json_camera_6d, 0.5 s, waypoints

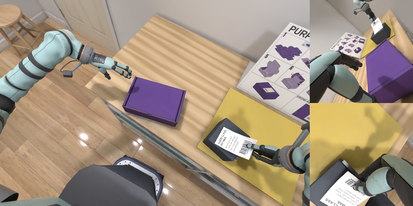R 318 147 493, -51 -19 84, 50 73 47, 0, tips 10 35 104, 15 42 105, 4 44 105. L -140 -102 568, 33 40 86, -94 1 35, 79, tips 13 7 104, 17 -84 106, 4 -85 105. Base. Camera 1440, 1 -38 -93
{"right": {"position": [0.318, 0.147, 0.493], "rotation": [0.699, -0.659, 0.278, 0.498, 0.728, 0.472], "gripper": 0.000, "thumb": [0.010, 0.035, 0.104], "index": [0.015, 0.042, 0.105], "middle": [0.004, 0.044, 0.105]}, "left": {"position": [-0.140, -0.102, 0.568], "rotation": [-0.133, 0.918, -0.373, -0.935, 0.008, 0.354], "gripper": 0.079, "thumb": [0.013, 0.007, 0.104], "index": [0.017, -0.084, 0.106], "middle": [0.004, -0.085, 0.105]}, "base": [0.000, 0.000, 0.000]}

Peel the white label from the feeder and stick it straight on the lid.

{"right": {"position": [0.297, 0.105, 0.444], "rotation": [0.705, -0.654, 0.276, 0.494, 0.731, 0.472], "gripper": 0.000, "thumb": [0.017, 0.055, 0.095], "index": [0.016, 0.030, 0.100], "middle": [0.004, 0.039, 0.102]}, "left": {"position": [-0.140, -0.102, 0.568], "rotation": [-0.133, 0.918, -0.373, -0.935, 0.009, 0.355], "gripper": 0.080, "thumb": [0.013, 0.008, 0.104], "index": [0.017, -0.086, 0.105], "middle": [0.004, -0.085, 0.105]}, "base": [0.000, 0.000, 0.000]}
